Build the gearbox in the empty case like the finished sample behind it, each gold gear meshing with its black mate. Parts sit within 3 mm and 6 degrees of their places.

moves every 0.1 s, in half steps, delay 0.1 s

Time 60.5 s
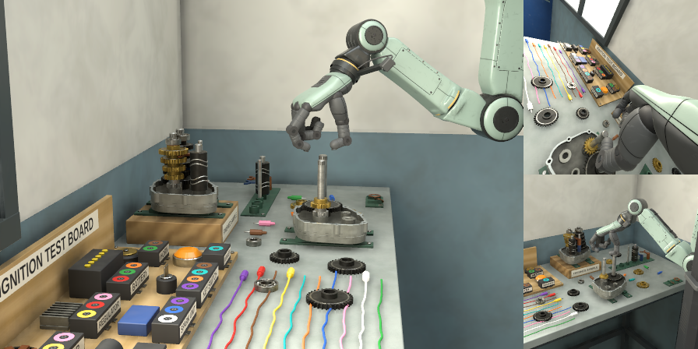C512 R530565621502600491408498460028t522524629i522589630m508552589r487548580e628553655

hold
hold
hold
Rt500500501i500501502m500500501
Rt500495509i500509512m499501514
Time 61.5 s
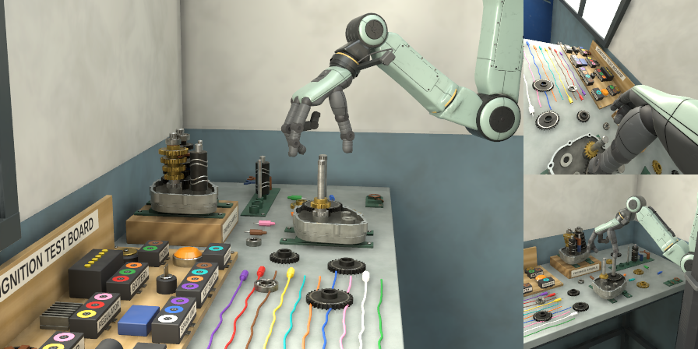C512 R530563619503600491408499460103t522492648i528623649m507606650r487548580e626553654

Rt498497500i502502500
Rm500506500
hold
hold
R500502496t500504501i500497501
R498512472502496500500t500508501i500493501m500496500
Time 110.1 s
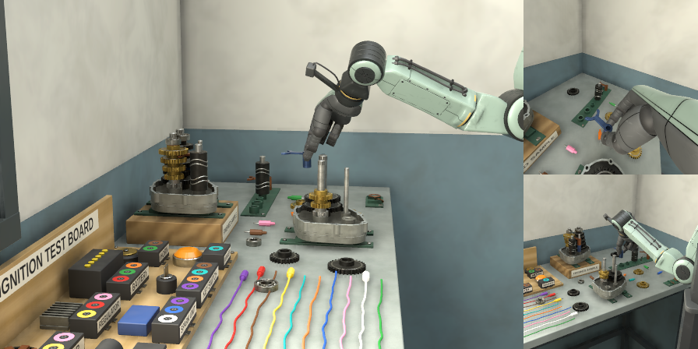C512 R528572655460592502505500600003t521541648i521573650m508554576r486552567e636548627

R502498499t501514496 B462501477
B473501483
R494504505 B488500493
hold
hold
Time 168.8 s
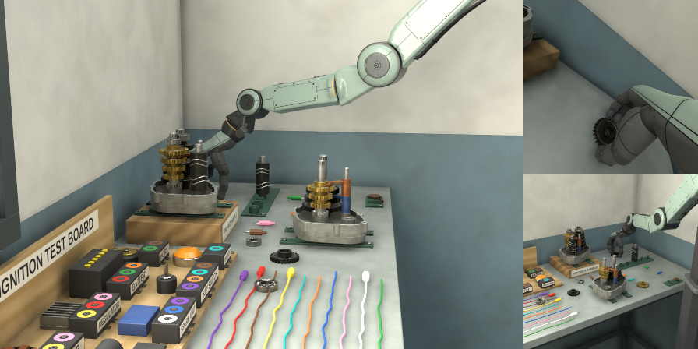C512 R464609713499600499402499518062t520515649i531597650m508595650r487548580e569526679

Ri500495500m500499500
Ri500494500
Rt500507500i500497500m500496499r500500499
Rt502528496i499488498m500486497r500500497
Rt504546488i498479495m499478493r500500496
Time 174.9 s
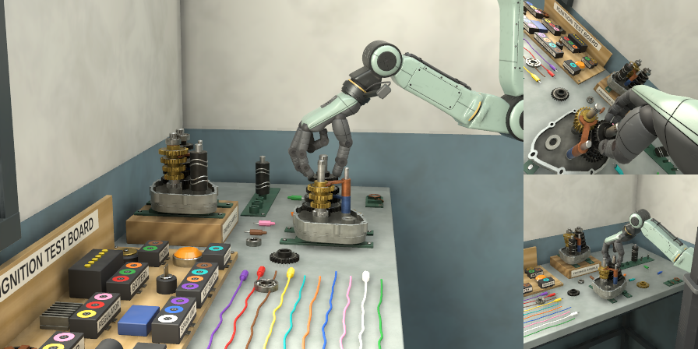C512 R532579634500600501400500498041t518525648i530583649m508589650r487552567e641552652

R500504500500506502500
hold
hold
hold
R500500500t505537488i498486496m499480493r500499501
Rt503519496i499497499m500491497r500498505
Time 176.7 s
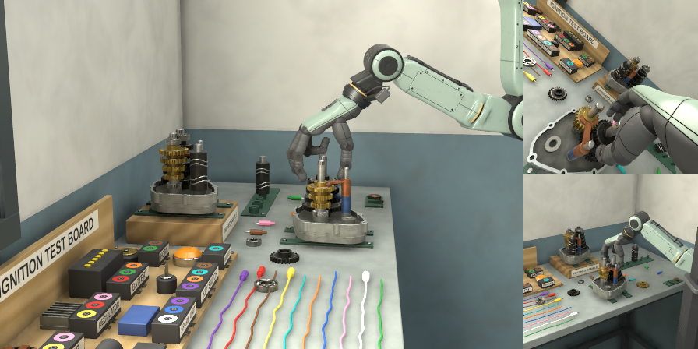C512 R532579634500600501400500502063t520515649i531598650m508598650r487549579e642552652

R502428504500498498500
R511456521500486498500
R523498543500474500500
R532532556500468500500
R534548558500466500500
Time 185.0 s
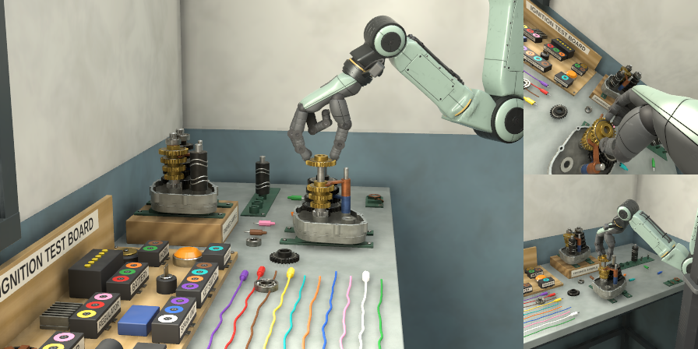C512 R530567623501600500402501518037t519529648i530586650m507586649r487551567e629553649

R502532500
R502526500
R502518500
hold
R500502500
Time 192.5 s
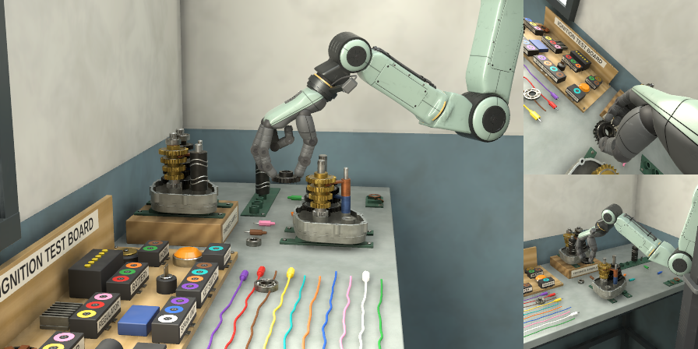C512 R513572614499600499400499498035t521530647i530583649m507586649r487551567e617551644

R555452576502504498500
R567454566
R570460555502502500500
R563472548502502500500
R542496531502502498500
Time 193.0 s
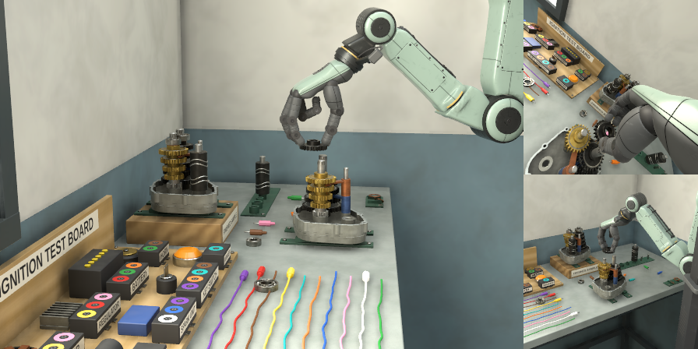C512 R529560633499600499400499501035t521530647i530582649m507586649r487551567e627553649

R519518515
R504518504
hold
hold
hold
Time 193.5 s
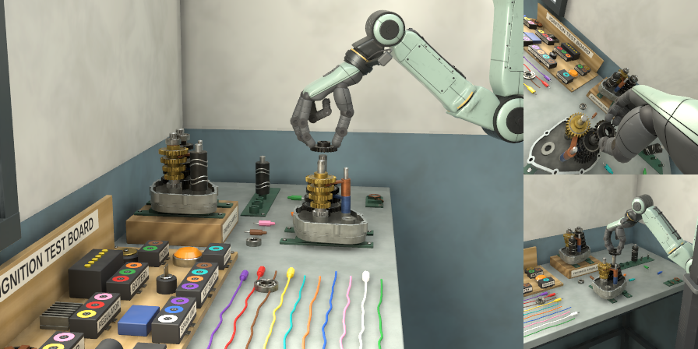C512 R533562636500600500400500501035t521530647i530583649m507586649r487551567e634553651

hold
hold
R498502498498498500500
R498504498498494498500
R500506500
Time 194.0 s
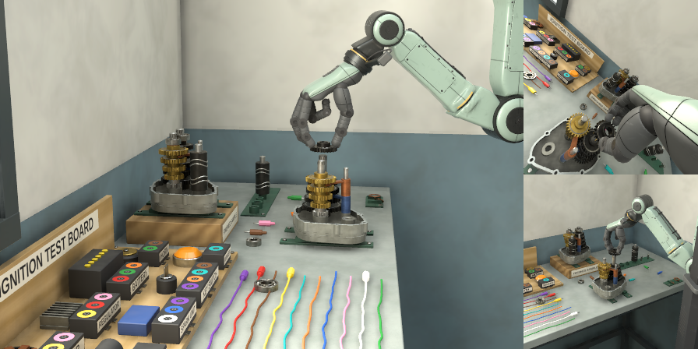C512 R532562635500600499400500500035t521530647i530583649m507586649r487551567e634553650

R500508500500498500500
R500510500500498500500
R500510500
R500510500
R500510500
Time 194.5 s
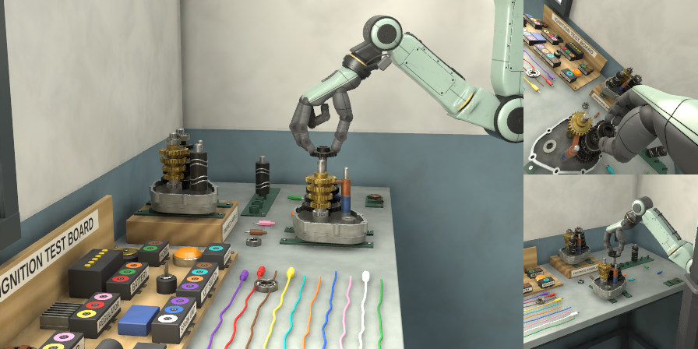C512 R532565635501600499400501498035t521530647i530583649m507586649r487551567e635553651

hold
hold
hold
R502514500
R500528500
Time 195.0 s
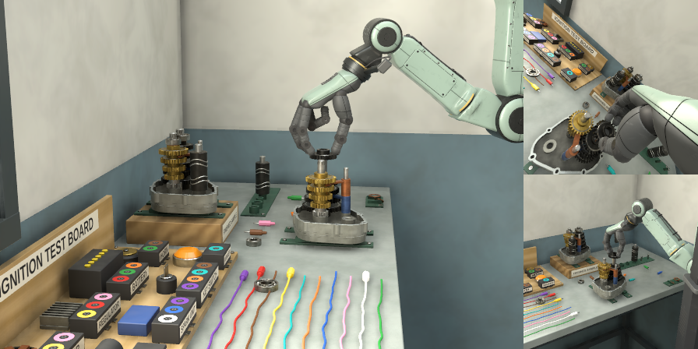C512 R532566635500600499400500498035t521530647i530583649m507586649r487551567e636553651

R500534500
R500530500
R502526500
R502518500
R500510498
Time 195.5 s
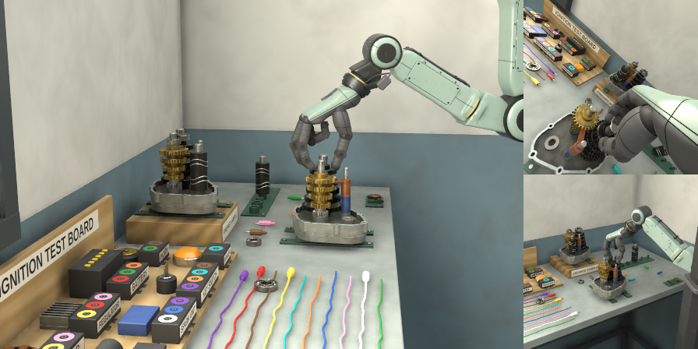C512 R532575635501600499400501498035t521530647i530583649m507586649r487551567e640552651

hold
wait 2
R500500500t503535487i499485496m500482493r500501501
Rt501518496i499495499m500491497r500499505
Rt499497501i500507501m501503500r500498509
Rt499489501i501511501m501507501r500499508
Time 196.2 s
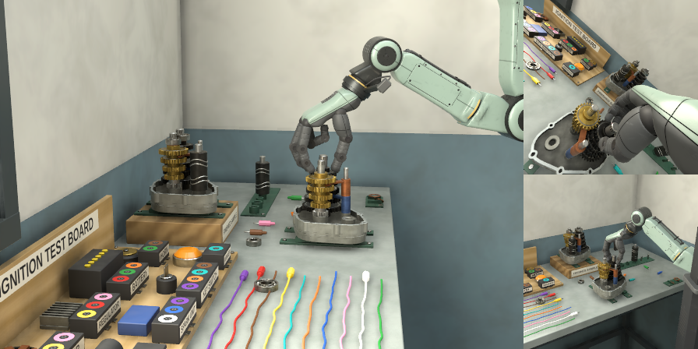C512 R532576635500600499400500498036t521530648i530583649m507587649r487550570e641552651

Rt499486501i501512501m501508501r500499507
Rt499486500r500499505
Ri500502500m500501500r500499503
Rt500499500i500499500
Rt500503501
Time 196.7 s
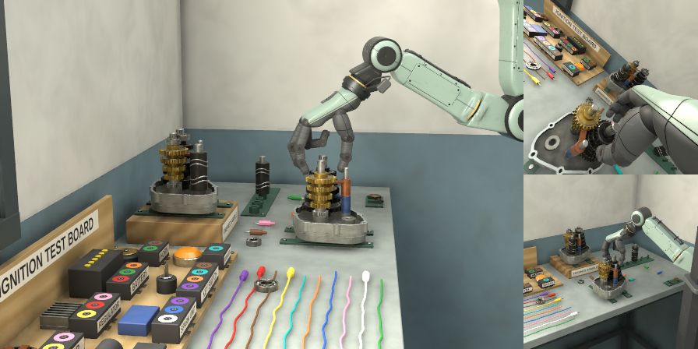C512 R532576635501600499400501498060t519515648i531595650m508594650r487548580e641552651

hold
Rt500502500
hold
hold
R500484500
R500468500
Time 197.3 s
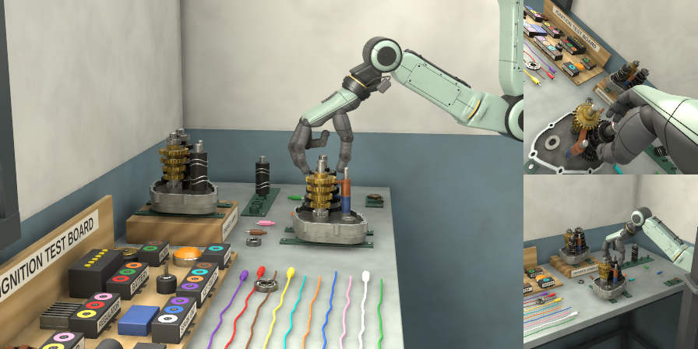C512 R532576635500600499400500498056t519519649i531593650m508594650r487548580e641552651

R500452500
R502444504
R507456514
R511476521
R509490515
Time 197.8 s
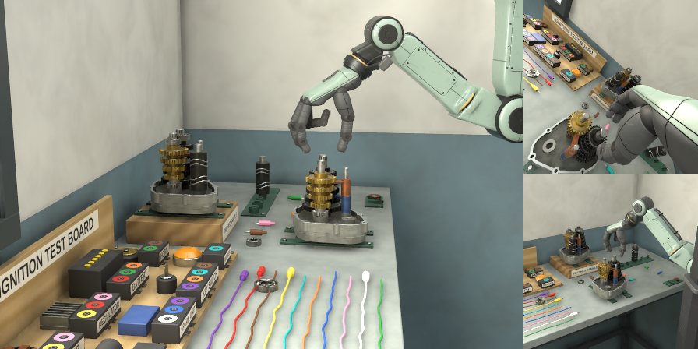C512 R533564636500600499400500498056t519518649i531593650m508594650r487548580e635553651

hold
hold
hold
Rt500499500i499502500m500499499
Rt500493501i497509501m499487494
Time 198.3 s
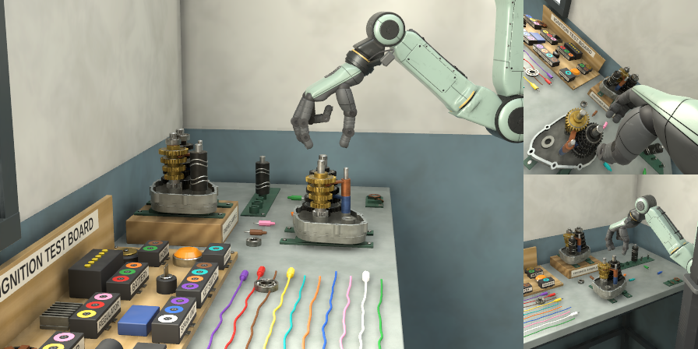C512 R534563638500600499400500498056t519518649i531593650m508594650r487548580e636553651

Rt500482501i494521501m498470476
Rt500474500i493524500m499462454
Rt501476498i493521497m500476454
Ri494511497m501489469
Rm501499486
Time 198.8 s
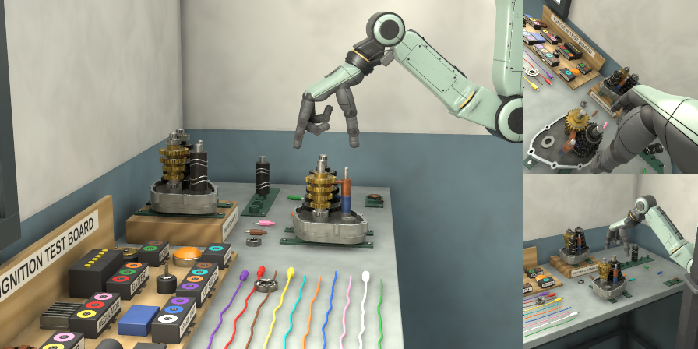C512 R534563638500600499400500498076t519493649i523621650m507554606r487548580e636553651

Rm501499493
Rt500499500m500500495
B499500502
B498500510
B497500522
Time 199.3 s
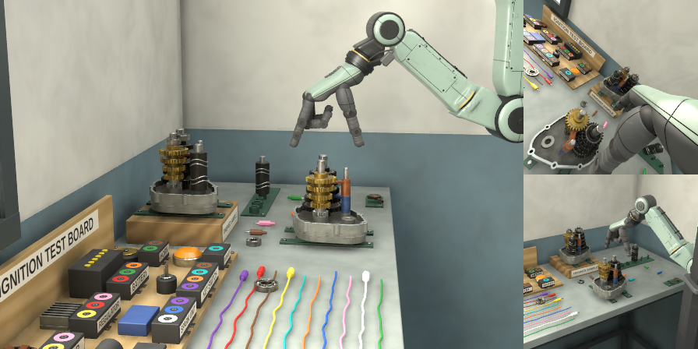C512 R534563638500600499400500498083t520487647i519625649m508553590r487548580e636553650

B496500534
R500500498 B494500544
B493500552
B492500558
R502500498 B491500562
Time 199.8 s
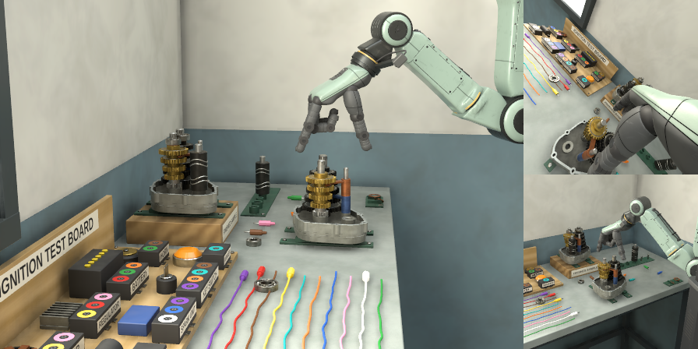C512 R537563622501600499401500485083t520487647i519625648m507553589r487548580e636553647

B491499565
B491499566
B491500562
B491500556
B492500551
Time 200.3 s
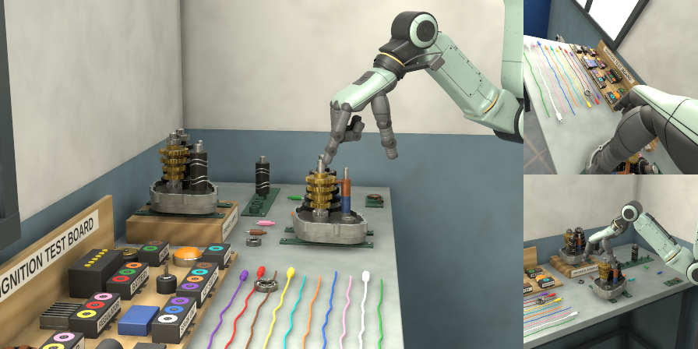C512 R548563595501600499407500463083t520487647i519625648m507553589r487548580e639553642

B494500543
B496500532
R497500501 B497500519
R497500503
hold
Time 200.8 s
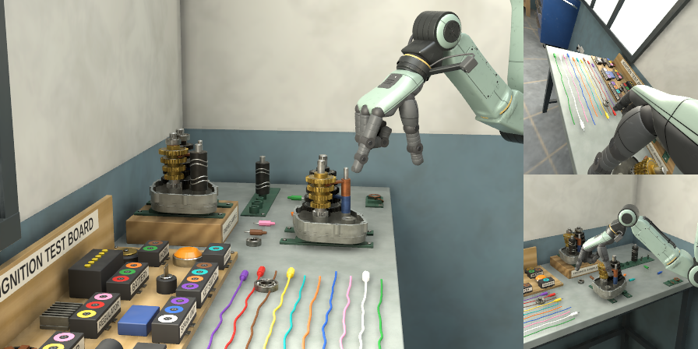C512 R557563580501600499413500450083t520487647i519625648m507553589r487548580e640553639

hold
hold
hold
hold
R498478514500504500500t499503501i500498501
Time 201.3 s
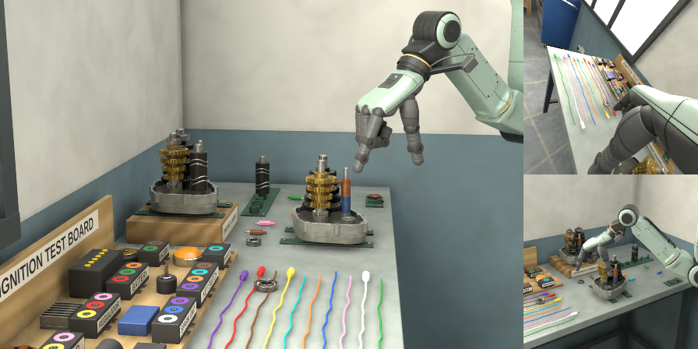C512 R557563580501600499413500450083t520487647i519625648m507553589r487548580e641553639

R492460536498512499500t499507501i500495501
R484472568498522499500t500510501i500492501
R479496594498530499500t500511500i500491500
R478506606496536498500t500510500i500490500
R479510609496536498500t500510500i500490500
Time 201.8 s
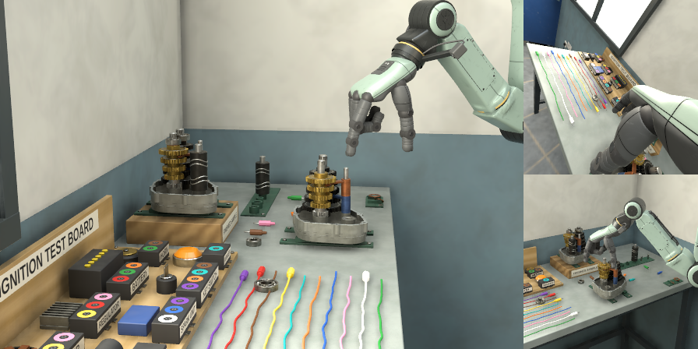C512 R554558593501600497407500464068t520497649i519616650m507553589r487548580e642553639

R477510608498536499500t500510500i500490501
R477510608500536500500t500510496i500489496
R479510609500538500500t500511488i500489489
R482512611500538500500t502510484i502490484
R489510610499538502500i502491485
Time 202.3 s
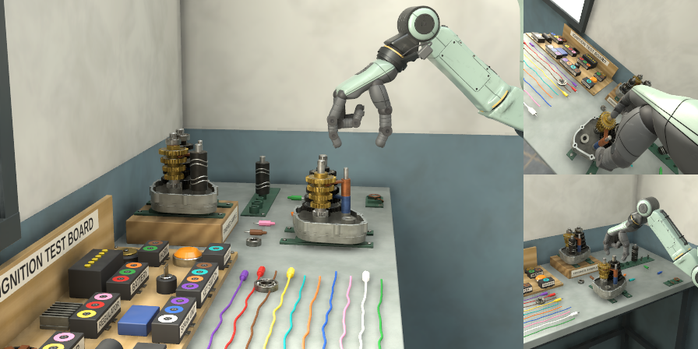C512 R548560623501600493400501498042t520514645i520597645m507553589r487548580e648552638

R496510608499538502500t502505490i502497492
R504510607499538502500t501506495i501496496
R513510607499538502500t501508496i500499501
R521512607499538502500t501515496i501489499m501500497r500500497
R529512606500538500500t500499500i500499499m501500500r499500500
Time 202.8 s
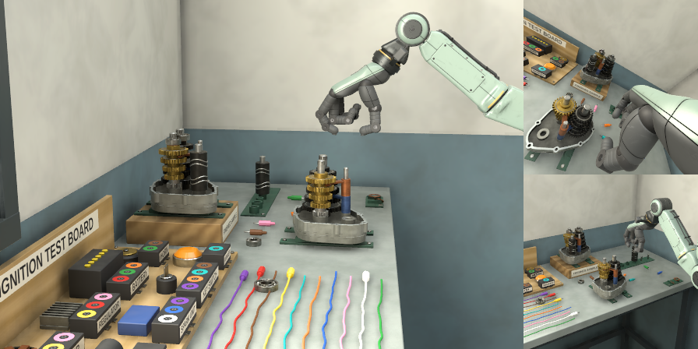C512 R548563652497599490405500532026t522525629i522588631m507553589r487548580e650552634

R538512603500536500500t500502500i501495497r499500500
R544510601499536502500t499493502i499504500m500500502r500500502
R549510599499538502500
R552514597499538502500
R553522595499536502500
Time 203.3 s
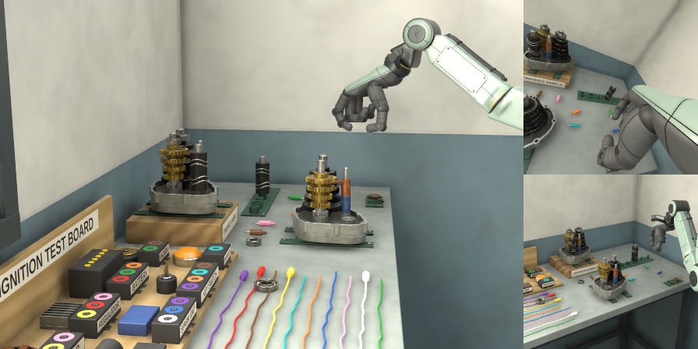C512 R558565680491599488422500562023t522527629i522585630m508553590r486548580e651551628

R552532592500534500500i500501500
R549548586500532500500
R543562579502530501500
R536578565502526501500
R529592553502520501500
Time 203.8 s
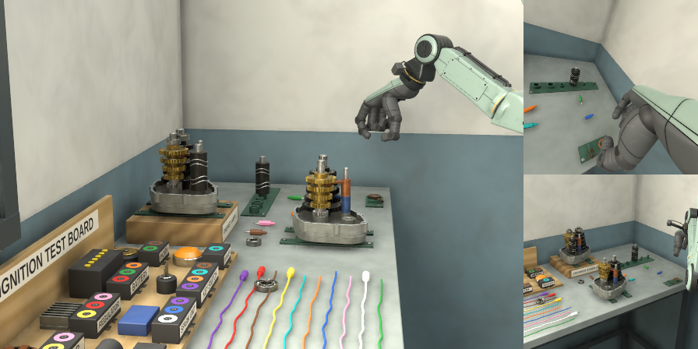C512 R571576704486598490444501583025t522526629i522587631m508553590r486548580e649551623

R521602536502514501500
R513604524503510499500
R508590512503506499500
R503570503
R501540498
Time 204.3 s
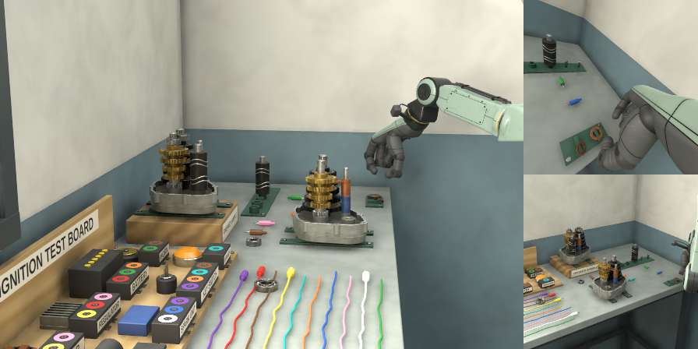C512 R576601713484598491455501589025t522526629i522587631m508553590r486548580e649551620

R501514498
R500502500
hold
hold
hold
R485510495
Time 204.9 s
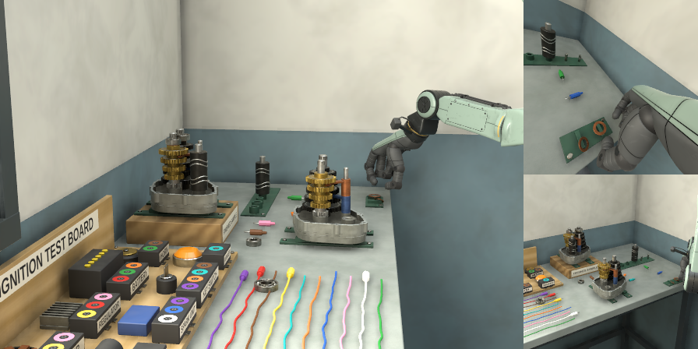C512 R577606713484598492455500589025t522526629i522587631m508553590r486548580e649551620

R473522492
R480526495
R494524499
R500514500
hold
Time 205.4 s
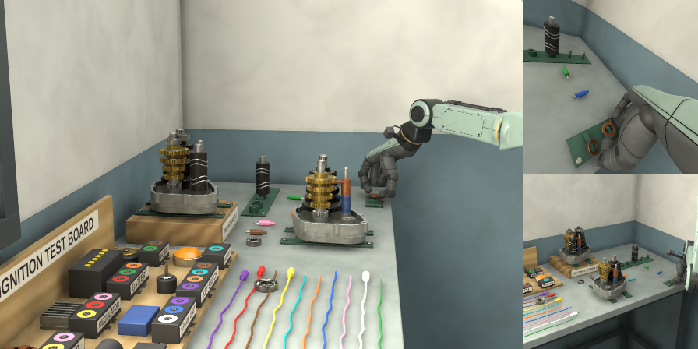C512 R573612712484598492455500589025t522526629i522587631m508553590r486548580e649551622

R501500498
hold
Rt500502500i500498500
Rt501505500i501495500
Ri501495500
Ri500495500
